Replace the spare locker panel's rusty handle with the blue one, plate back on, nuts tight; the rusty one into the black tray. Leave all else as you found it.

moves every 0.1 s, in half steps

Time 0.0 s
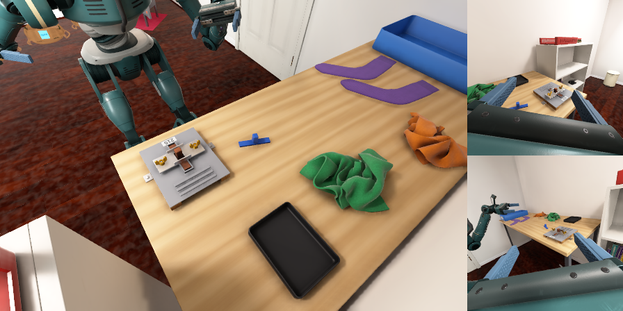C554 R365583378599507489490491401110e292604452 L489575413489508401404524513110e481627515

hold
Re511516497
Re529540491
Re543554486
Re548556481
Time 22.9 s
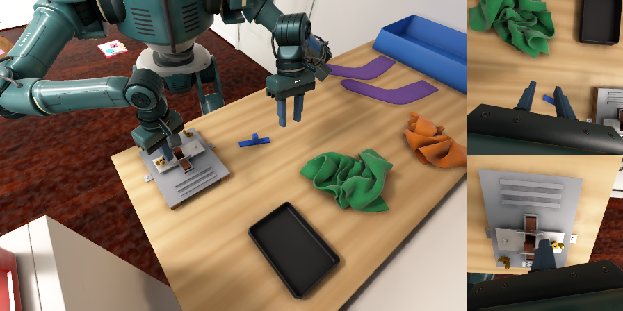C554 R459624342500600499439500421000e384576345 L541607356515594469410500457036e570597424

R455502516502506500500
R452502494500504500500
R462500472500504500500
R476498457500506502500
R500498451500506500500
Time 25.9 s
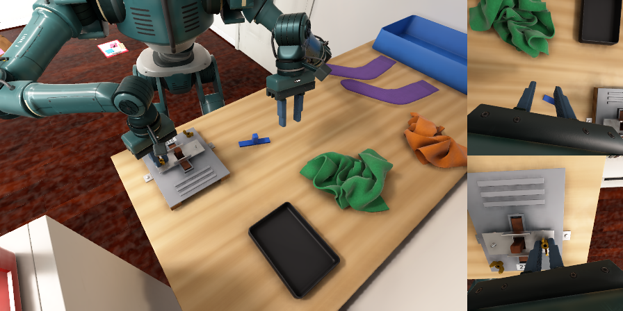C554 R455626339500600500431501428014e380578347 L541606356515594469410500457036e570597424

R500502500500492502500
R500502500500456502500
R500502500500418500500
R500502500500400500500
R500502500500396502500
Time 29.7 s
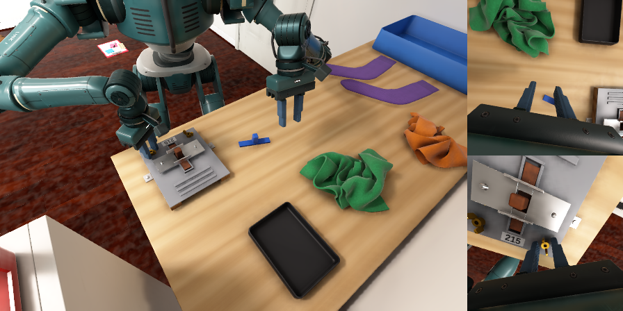C554 R445630349500600500466500406028e369577350 L541606356515594469410500457036e570597424

hold
R500492500
R500472500
R504456499500494498538
R517452498502482492500
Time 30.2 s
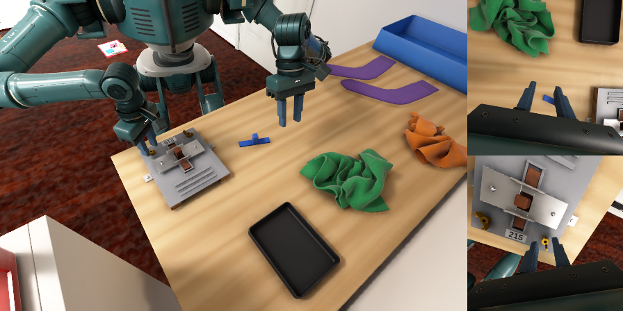C554 R445624349500600500468500405032e370575349 L541606356515594469410500457036e570597424

R530458495503468486500
R539472493502452482500
R541486494503442480500
R543492494503440478500
R547494493503440478500
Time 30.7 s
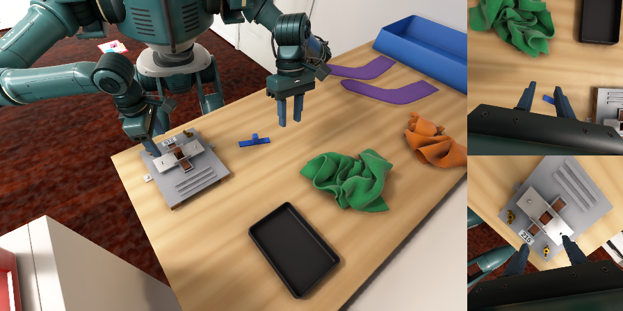C554 R455617348516599507512505401066e372574348 L541606356515594469410500457036e570597424

R547494495503440478500
R542494496503444478500
R536494496503452480500
R526496496501466486500
R513498499499482494500
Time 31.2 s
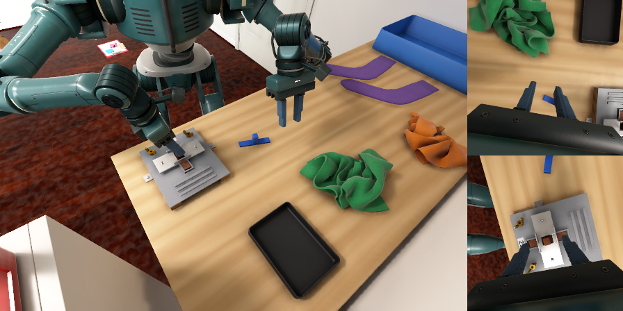C554 R465616346527594520556501417066e377577347 L541606356515594469410500457036e570597424

hold
hold
hold
hold
R498514500
R498528501
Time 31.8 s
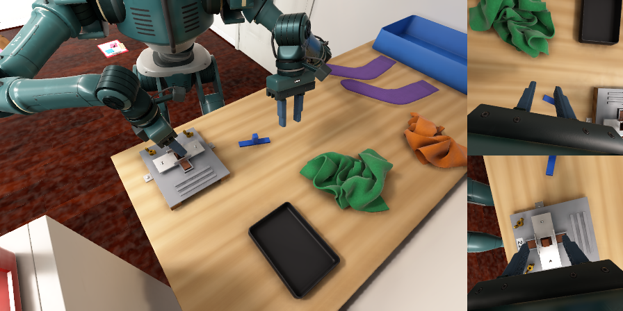C554 R465617346528594520558500419066e377577347 L541606356515594469410500457036e570597424

R498538501
R498540501
R498538501
R500530500
R500516500
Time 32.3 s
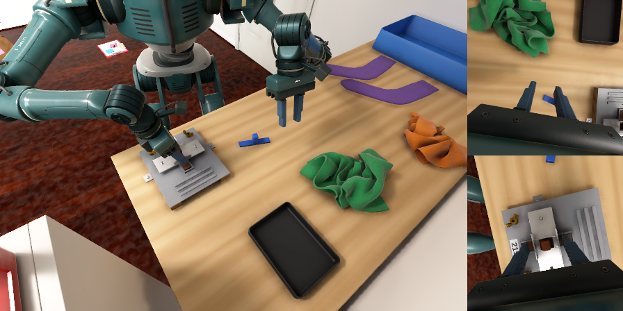C554 R465626347528594520558500419066e376582349 L541606356515594469410500457036e570597424

hold
hold
R500500500500500500472
hold
hold
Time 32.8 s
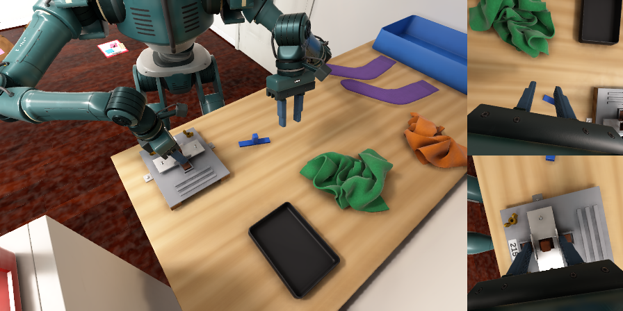C554 R465627347528594520558500419051e376582349 L541606356515594469410500457036e570597424

hold
hold
hold
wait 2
R500486502 L478502499500498500500e497494487
R500470502 L450504496500496500500e495486472
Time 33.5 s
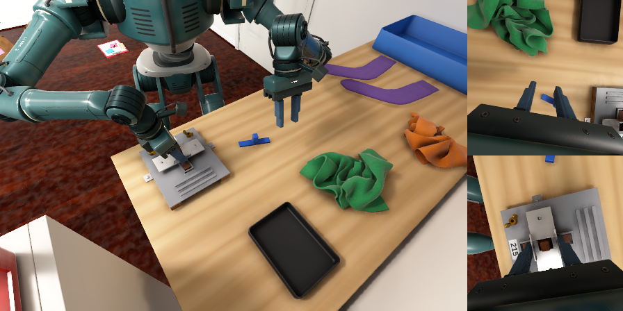C554 R465625347528594520558500419049e376581348 L538607356515594470410500456036e569596423

R498454500 L415504493498494500500e488476450
R495448495 L391506492498494500500e476468428
R486458466 L379508489498492500500e462462412
R473476434 L375508488498492500500e451462408
R463492415 L375508488498492500500e436464408
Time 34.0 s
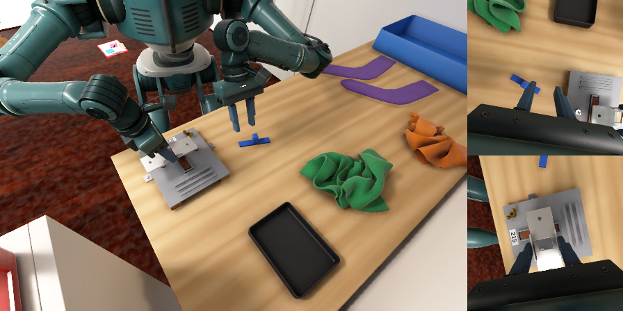C554 R461615337528594520558500419049e375576347 L507609353519593469414500450036e561588403

R460500410 L375508490498490500500e423462411
R460502410 L373508489498490500500e416448413
R461504414 L375510488498492500500e410432420
R471504433 L381516483498494500500e409428434
R480502454 L392522479500494502500e408430448
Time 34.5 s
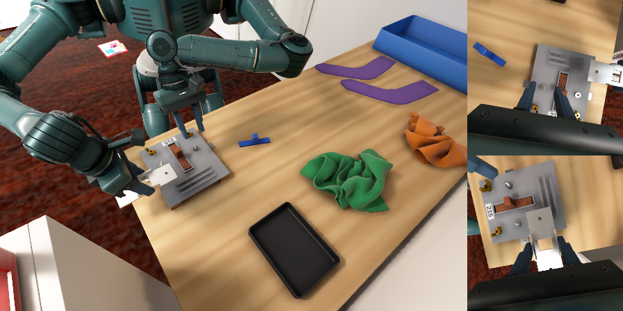C554 R452616316528594520558500419049e375574347 L474612349523592469418501443036e537573381

R489500477 L421524476500496502500e434444467
L452524478e455470483
L477514486e483484494
Le496496499
hold
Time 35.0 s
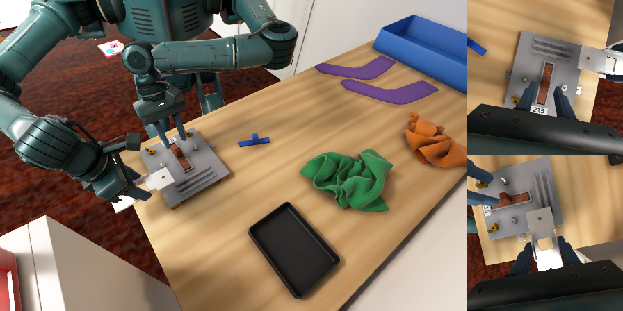C554 R451616314528594520558500419049e375574347 L465616346523592469419500442036e526564376

hold
hold
hold
L495508505500502500500
L488520507
L490532506
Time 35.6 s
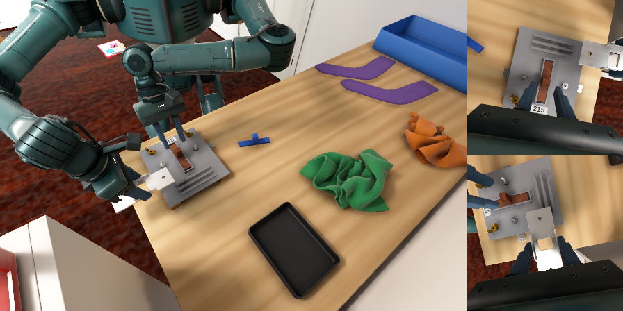C554 R451616314528594520558500419049e375574347 L463619346522592468418500443036e525566376

L495538503
L498536501
L500526500
L500514502
L500506500
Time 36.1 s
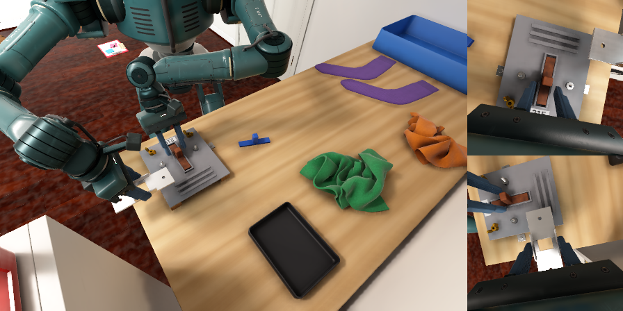C554 R451616314528594520558500419049e375574347 L463626347522592468418500443036e525570376

hold
L500500500500502500472
hold
hold
hold
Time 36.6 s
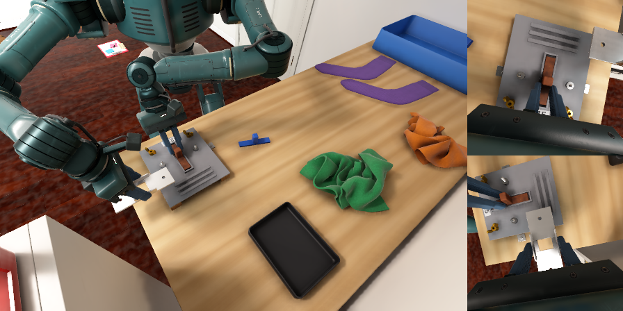C554 R451616314528594520558500419049e375574347 L463626347522592468418500443018e525570376

hold
hold
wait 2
L500486500
L500472500
L500452498
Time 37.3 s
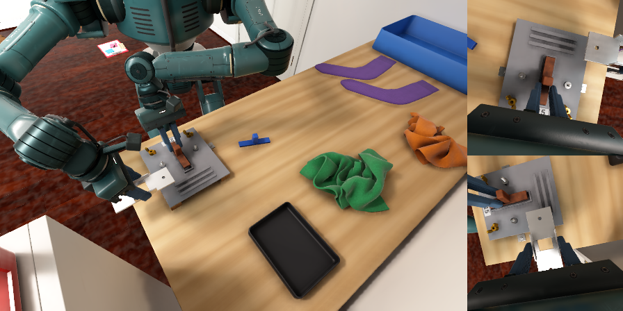C554 R451616314528594520558500419049e375574347 L463622347522592468418500443017e525568376

L507440496e509450498
Re500502500 L537444476500504500500e535438507
L568460457500510500500e565454520
Re500498500 L592478442500514500500
L601488434500514500500
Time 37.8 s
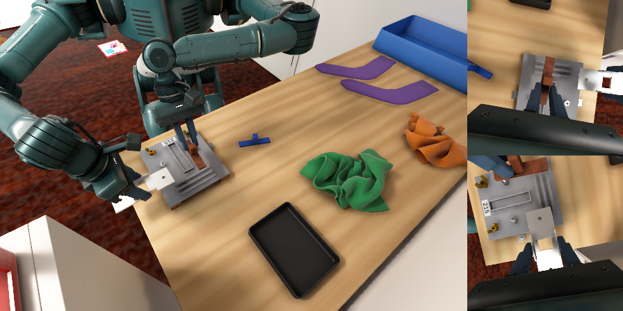C554 R451616314528594520558500419049e375574347 L476611338520592467414500449017e537557379

L602494428500514500500
L603502426500514500500e562522534
L601506424498516500500
L599510424498516500500
R500500500 L597512423498516500500
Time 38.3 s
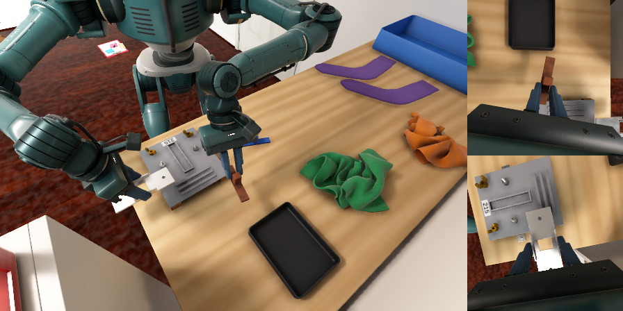C554 R451616314528594520558500419049e375573347 L507612316514592465407500463017e552560387

L595512423498514500500
L595512423498514500500
L595512423498516500500
L593514424498516500500
L586512428498514500500
